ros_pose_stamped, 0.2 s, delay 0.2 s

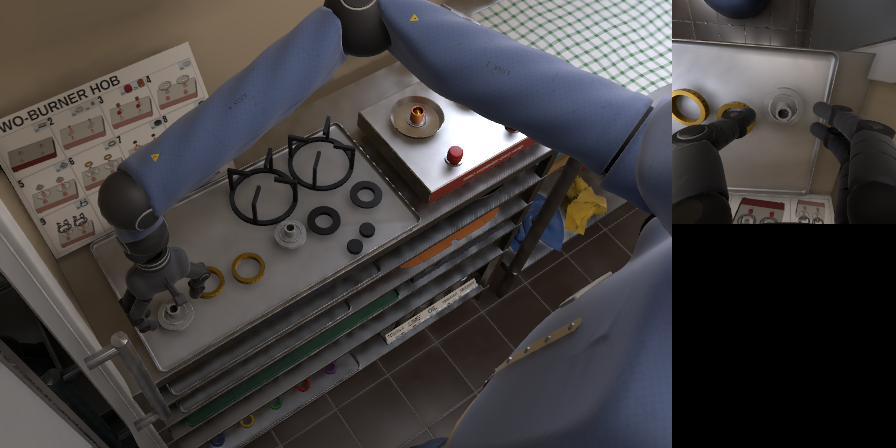R 702 257 71, -1 0 -100, 19 98 0, 74, tips 0 -49 177, 15 47 178, -15 48 178. Base. Camera 143 457 1229, 34 -40 -85, -71 -70 4
pose: {position: {x: 0.7023, y: 0.2567, z: 0.0707}, orientation: {x: -0.095, y: -0.995, z: 0.002, w: 0.003}}
gripper: {position: 0.0743}
thumb: {thumb_x: 0.0000, thumb_y: -0.0493, thumb_z: 0.1767}
index: {index_x: 0.0152, index_y: 0.0473, index_z: 0.1780}
middle: {middle_x: -0.0152, middle_y: 0.0478, middle_z: 0.1780}
base: {forward: 0.0000, left: 0.0000, turn_left: 0.000}

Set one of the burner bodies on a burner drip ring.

pose: {position: {x: 0.7032, y: 0.2558, z: 0.0643}, orientation: {x: -0.098, y: -0.995, z: -0.002, w: -0.001}}
gripper: {position: 0.0739}
thumb: {thumb_x: 0.0000, thumb_y: -0.0490, thumb_z: 0.1767}
index: {index_x: 0.0152, index_y: 0.0472, index_z: 0.1780}
middle: {middle_x: -0.0152, middle_y: 0.0482, middle_z: 0.1781}
base: {forward: 0.0000, left: 0.0001, turn_left: 0.001}
